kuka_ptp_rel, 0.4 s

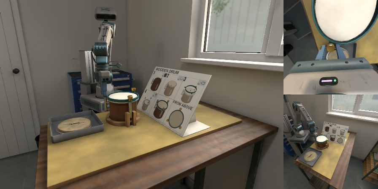R joints 14 20 -28 100 10 62 67, 450 -290 1026, 1 -1 -100, 92 -39 1, 35. Torso joints 482. Base. Camera 1159 -789 1252, -64 72 -27, 75 66 0

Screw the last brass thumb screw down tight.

PTP_REL {A1 7.36, A2 -0.87, A3 9.40, A4 -0.20, A5 -3.74, A6 -0.12, A7 -48.14}
GRIP(34.3)
SET_base({forward 0.2, left 0.0, turn_left 0.08})
